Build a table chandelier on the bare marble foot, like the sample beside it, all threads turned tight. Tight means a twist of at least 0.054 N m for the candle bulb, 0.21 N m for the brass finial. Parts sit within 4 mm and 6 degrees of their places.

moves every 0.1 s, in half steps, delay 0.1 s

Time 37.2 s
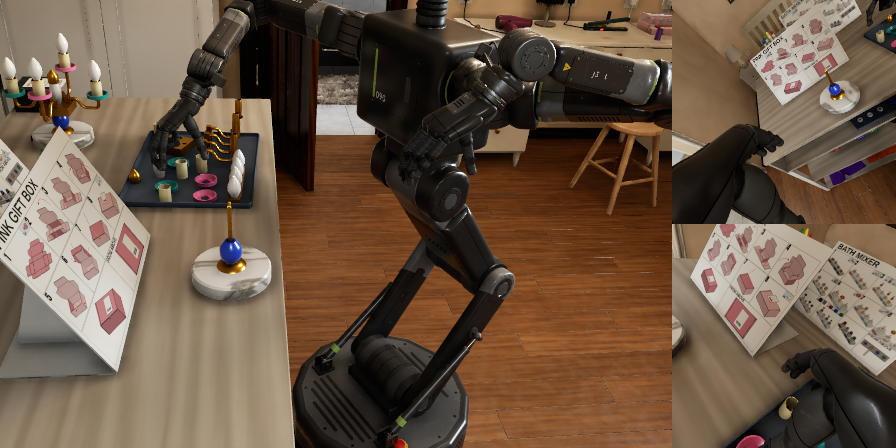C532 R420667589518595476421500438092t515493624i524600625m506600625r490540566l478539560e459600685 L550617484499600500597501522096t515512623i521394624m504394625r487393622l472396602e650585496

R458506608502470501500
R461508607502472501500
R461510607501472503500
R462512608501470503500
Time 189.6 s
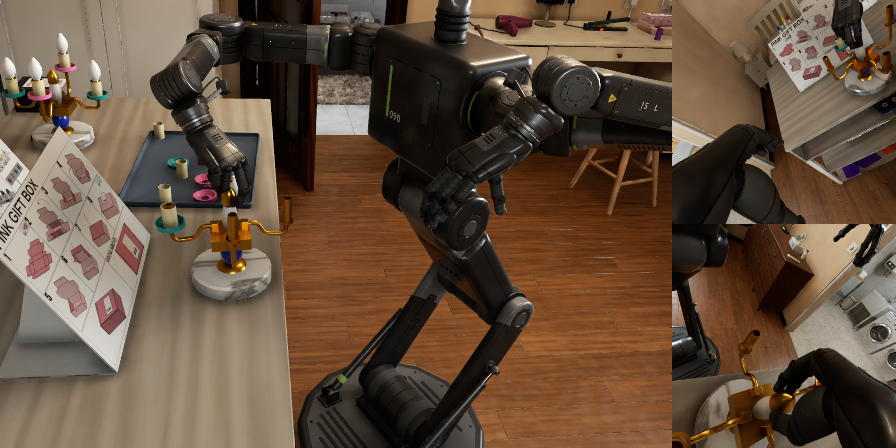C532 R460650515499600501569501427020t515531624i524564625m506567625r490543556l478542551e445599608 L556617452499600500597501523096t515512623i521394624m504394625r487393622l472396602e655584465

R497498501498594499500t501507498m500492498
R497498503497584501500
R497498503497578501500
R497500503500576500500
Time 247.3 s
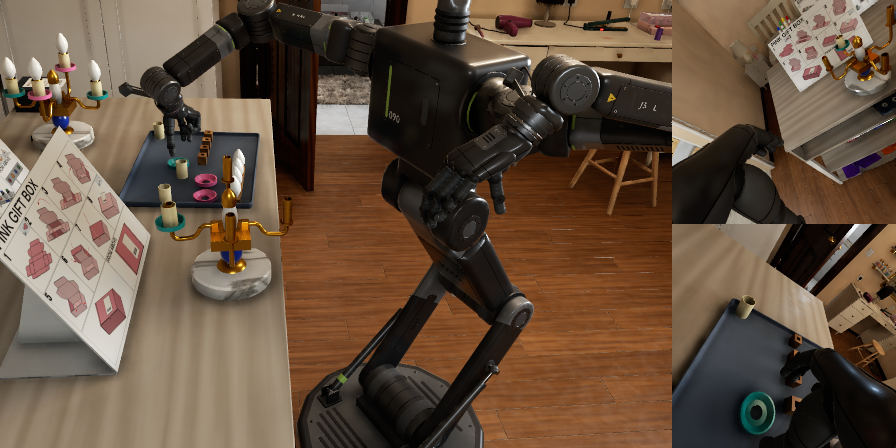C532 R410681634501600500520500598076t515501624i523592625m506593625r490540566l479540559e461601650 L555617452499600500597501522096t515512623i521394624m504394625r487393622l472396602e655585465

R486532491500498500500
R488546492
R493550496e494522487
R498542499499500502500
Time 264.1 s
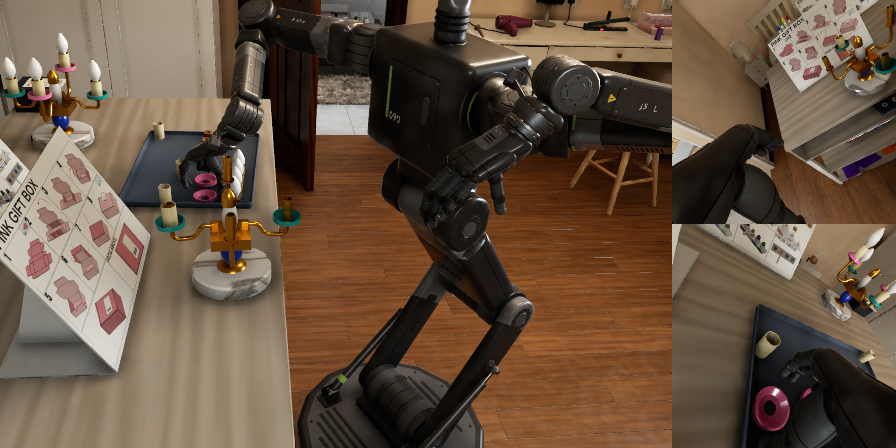C532 R433690590500600500407500536076t515501624i523592625m506592625r490540566l479539559e462607651 L556617452499600500597501522096t515512623i521394624m504394625r487393622l472396602e655585465

hold
hold
hold
R498500499t500504500i500496500m500497500
Rt500510500i500490500m500491500
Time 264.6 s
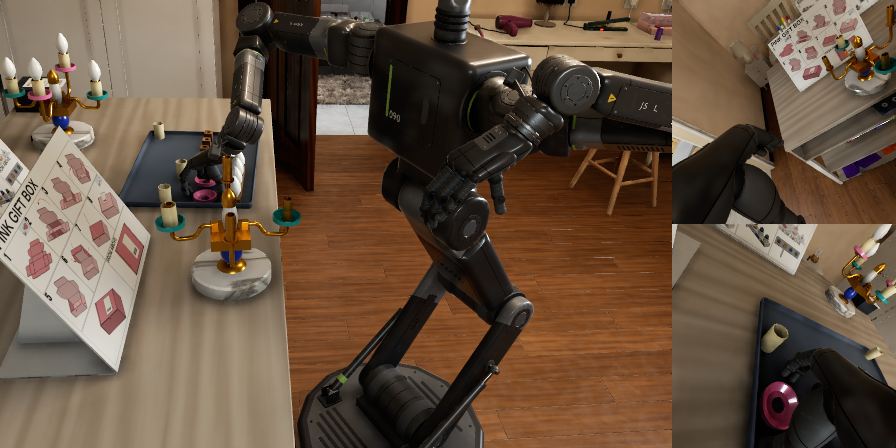C532 R433693590500600500407500536076t515501624i523592625m506592625r490540566l479539559e461608650 L556617452499600500597501523096t515512623i521394624m504394625r487393622l472396602e655585465

Rt500513500i500487500m500488500
Rt500513500i500488500m500488500
Rt500502500i500498500m500499500
Rt500505500i500498500m500498500r500500498l500500499
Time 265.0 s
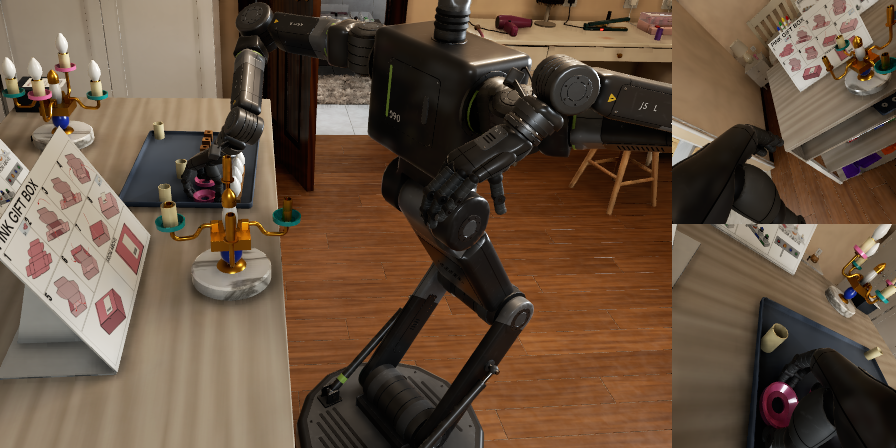C532 R433693590500600500407500536051t515514624i523579625m506580625r490540566l479539559e461608650 L556617452499600500597501523096t515512623i521394624m504394625r487393622l472396602e655585465

Rt500510499i500496500m500497499r500500497l501500497
Rt500511499i500494500m500495499
R498496499t501511499i500493500m500494499r500500497l501501497
R499484497t501511499i499492499r500500497l501501497
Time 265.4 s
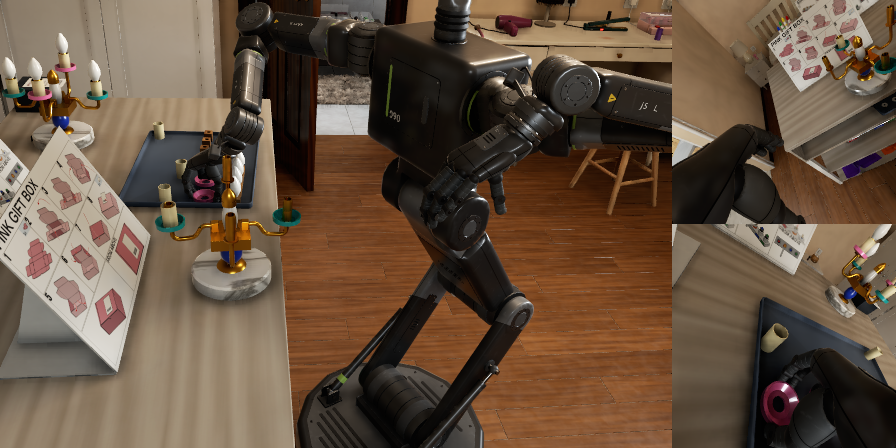C532 R433693590500600500407500536049t515516624i524578625m507580625r490540563l479539556e461607650 L556617452499600500597501523096t515512623i521394624m504394625r487393622l472396602e655585465

R497466495m500494499
R492446485r500500497l500500498
R486432472t501512498l500500498
R480420453498500499500
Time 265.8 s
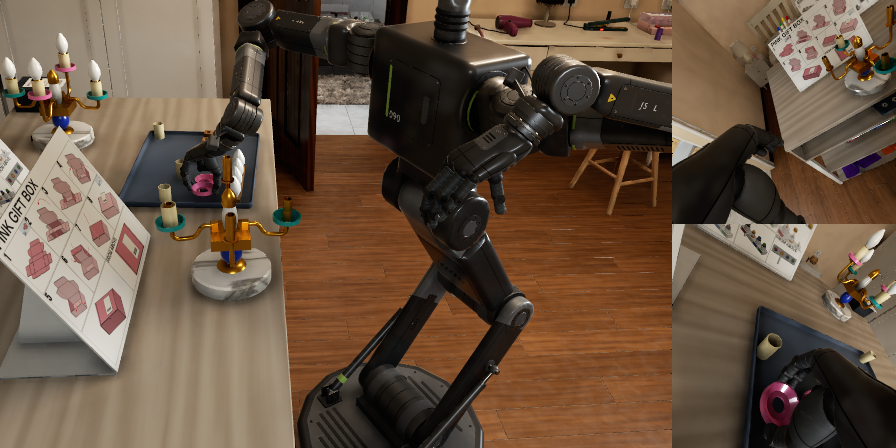C532 R432684587500600500407500536048t515515624i523577625m507579625r490540559l479540553e462605651 L556617452499600500597501522096t515512623i521394624m504394625r487393622l472396602e655585465

R478416438i500494499r500501498l500501498e473472461
R479416430e465466453
R484416427e467466447
R493416426498500499500r499501499l500501499e470466444
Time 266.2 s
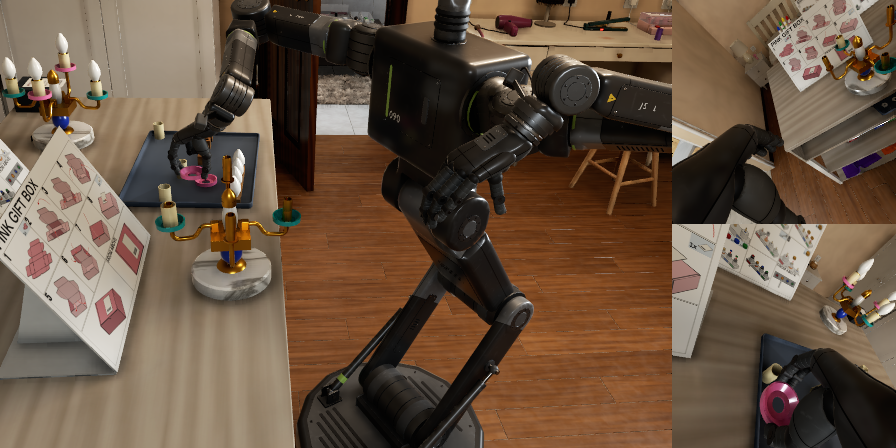C532 R428667574500600499407500536048t515515624i524577625m507579625r490541557l479541552e456599642 L555617452499600500597501522096t515512623i521394624m504394625r487393622l472396602e655585465

R501418427e472462438
R510420425
R519422428r500501499
R533422431498500499500
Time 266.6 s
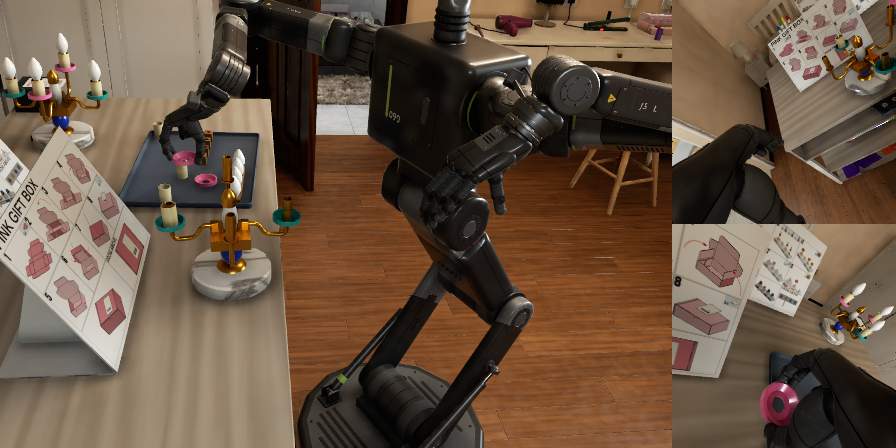C532 R430651560500600498407501536048t515515624i524577625m507579625r490542557l478542551e451592630 L556617452499600500597501522096t515512623i521394624m504394625r487393622l472396602e655585465

R545422435e487454437
R557426443498498499500e497434438
R566432448t502512498e507414439
R571440458e519404443
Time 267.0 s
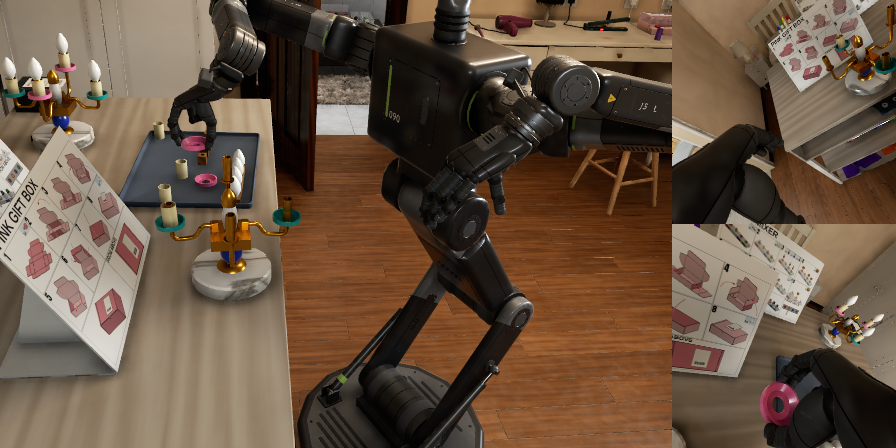C532 R441636548500600497406501535048t515515624i524578625m507579625r490542556l478542551e450580617 L555617452500600500597501523096t515512623i521394624m504394625r487393622l472396602e655585465

R570450466499500497500e527408450
R558466477e527428463
R543480485e518458472
R521492494
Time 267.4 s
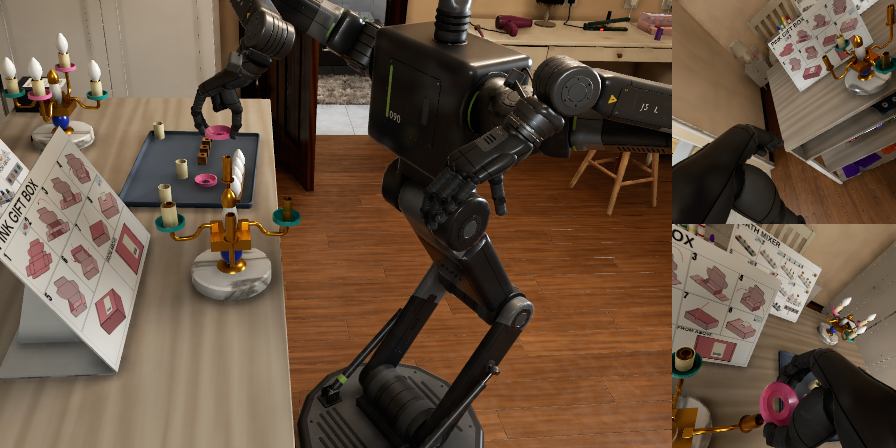C532 R453629542500600497407502536048t516516624i524578625m507579625r490542556l478542551e455565609 L556617452499600500597501522096t515512623i521394624m504394625r487393622l472396602e655585465

hold
R497500501
hold
hold
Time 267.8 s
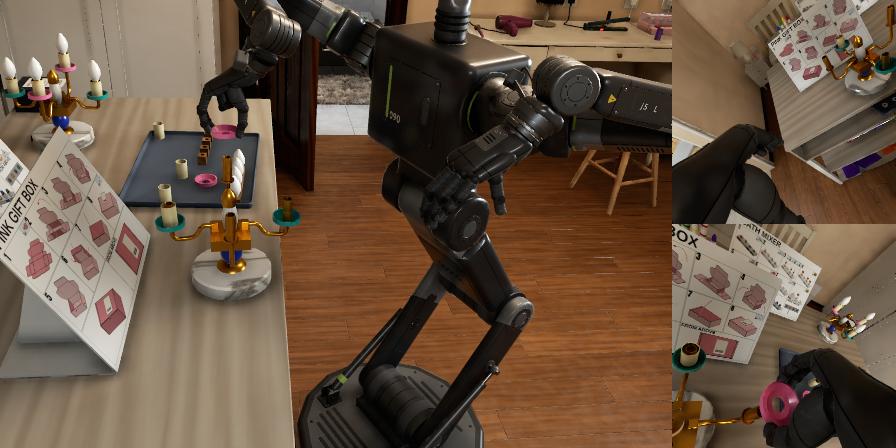C532 R454628542501600496406502535048t516516624i524578625m507579625r490542556l478542551e455565608 L556617452499600500597501522096t515512623i521394624m504394625r487393622l472396602e655585465

R498514499
R498530499
R499542497
R499544497
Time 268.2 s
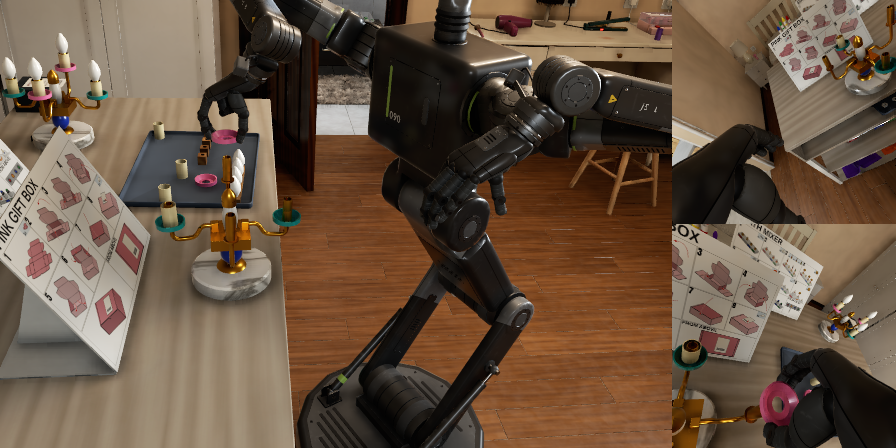C532 R455633542501600497406502535048t516516624i524578625m507579625r490542556l478542551e453567607 L556617452499600500597501522096t515512623i521394624m504394625r487393622l472396602e655585465

R498536499
R497526501
R499514502
hold
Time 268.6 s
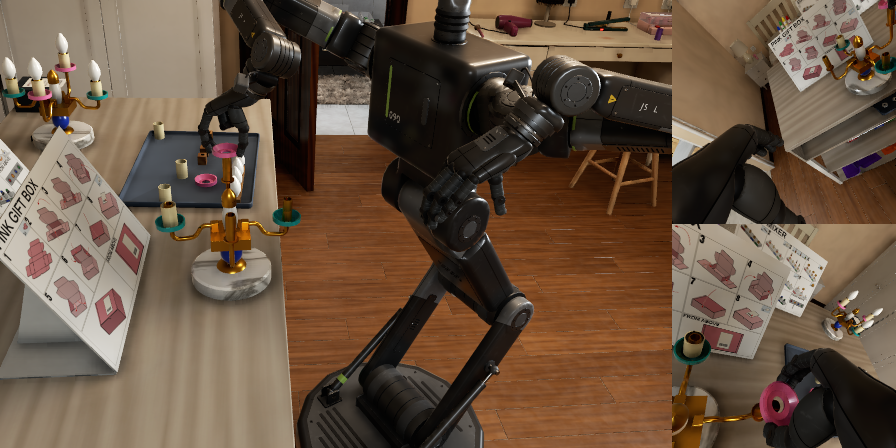C532 R455639541501600496406502535048t516516624i524578625m507579625r490542556l478542551e452570605 L556617452499600500597501523096t515512623i521394624m504394625r487393622l472396602e655585465

hold
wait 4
R497498503
hold
hold
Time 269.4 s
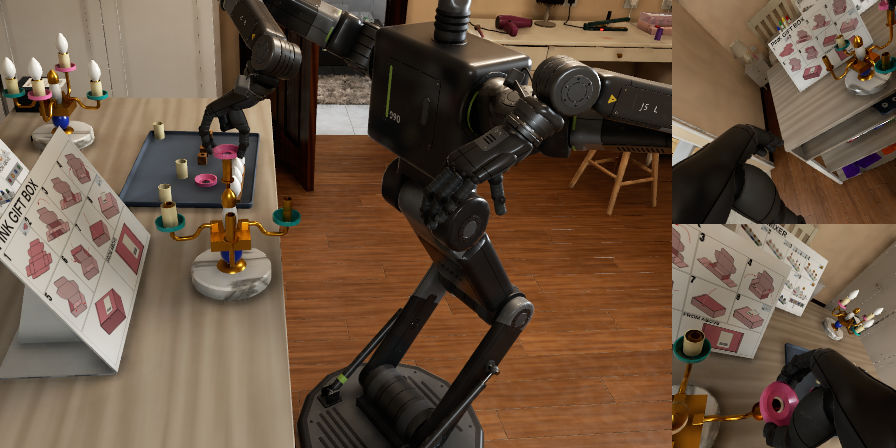C532 R455639542501600496406502535048t516516624i524578625m507579625r490542556l478542551e452570605 L556617452499600500597501522096t515512623i521394624m504394625r487393622l472396602e655585465

R497500501
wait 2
R497500501499500497500
R497502501
R497506501
R498508499
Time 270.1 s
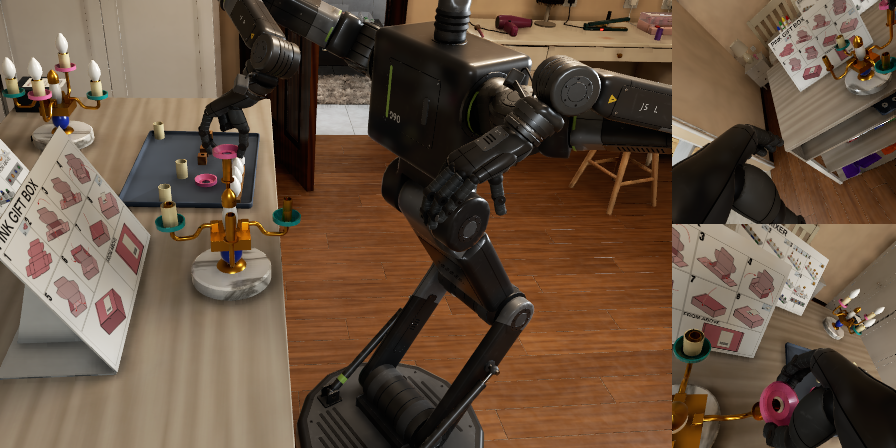C532 R455639542502600496407503535048t516516624i524578625m507579625r490542556l478542551e452570606 L556617452499600500597501522096t515512623i521394624m504394625r487393622l472396602e655585465

R498510499
R498510499
R497510501
R499510502
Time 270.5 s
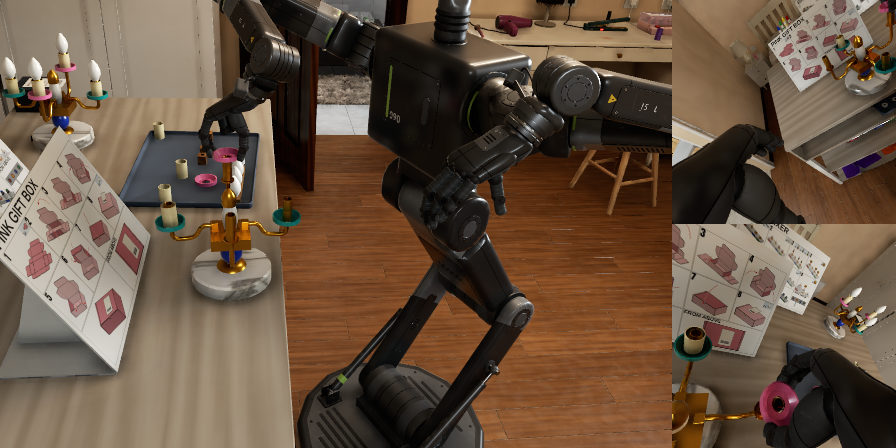C532 R455641542502600496406503535048t516516624i524578625m507579625r490542556l478542551e451571605 L556617452499600500597501522096t515512623i521394624m504394625r487393622l472396602e655585465

hold
R497502501
Rt500512499i498493499
hold
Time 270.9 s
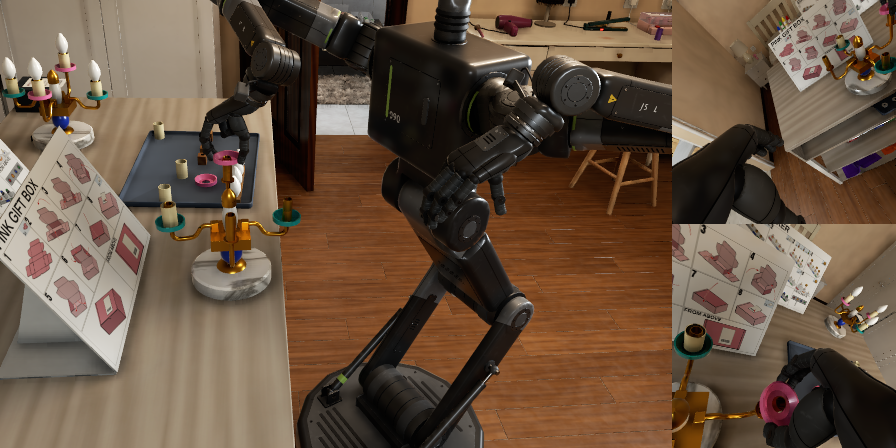C532 R455643542502600496406503535048t516516624i524578625m507579625r490542556l478542551e451572605 L556617452499600500597501522096t515512623i521394624m504394625r487393622l472396602e655585465

hold
R500512500499500502500e501498492
R500526500501500504500
R500538500
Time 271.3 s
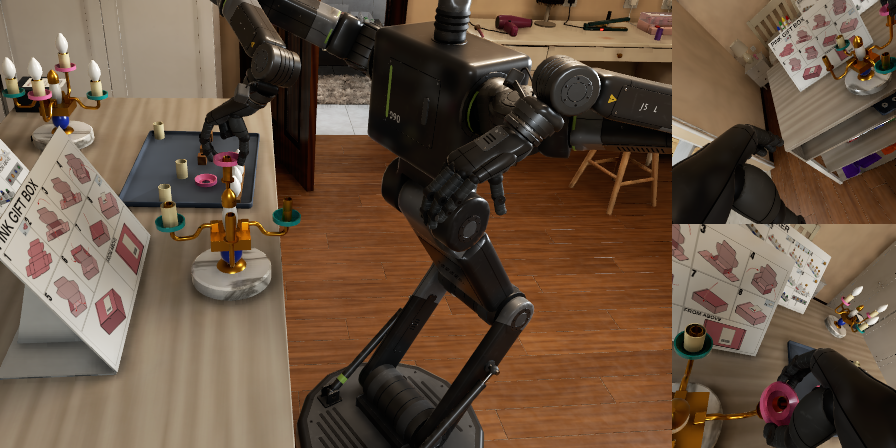C532 R455645542500600496406502535048t515515624i523578625m507579625r490542556l478542551e451572603 L556617452499600500597501523096t515512623i521394624m504394625r487393622l472396602e655585465

R498540499
R498536499
R497526501
R497514501
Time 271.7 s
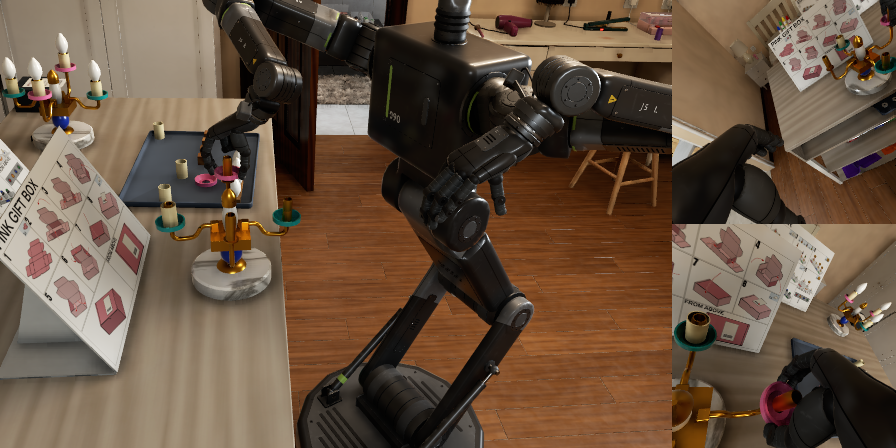C532 R455652541500600496406501535048t515515624i523578625m507579625r490542556l478542551e449576601 L556617452499600500597501522096t515512623i521394624m504394625r487393622l472396602e655585465

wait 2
Rt501509499i500495500m500497500
Rt500503500i500498500m500499500
Rt500499500i500501500m500501500
Rt500499500m500501500
Rt500498500i500502500m500502500
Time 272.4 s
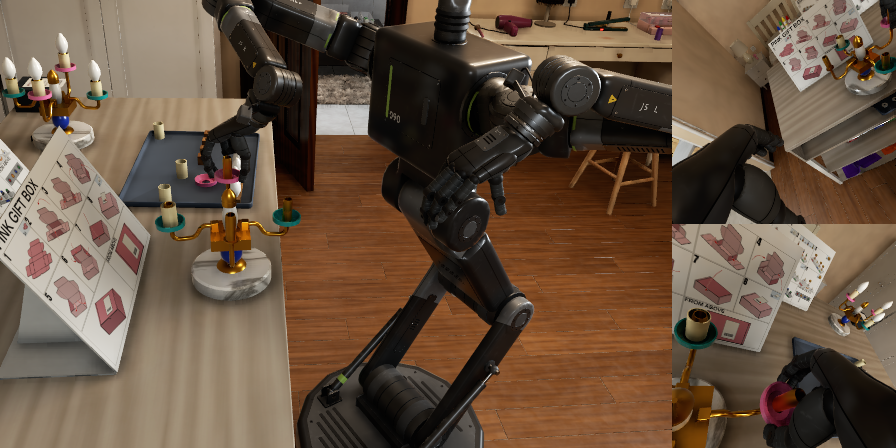C532 R455653541500600496406501535052t515513624i523579625m506581625r490542556l478542551e449576601 L556617452499600500597501522096t515512623i521394624m504394625r487393622l472396602e655585465

Rt500498500i500502500m500503500
Rt500494500i500506500m500506500r500499501l500499501
Rt500489500i500511500m500510500r500497503
Rt500490500i500511500m500509500r500498506l500498505
Rl501499504
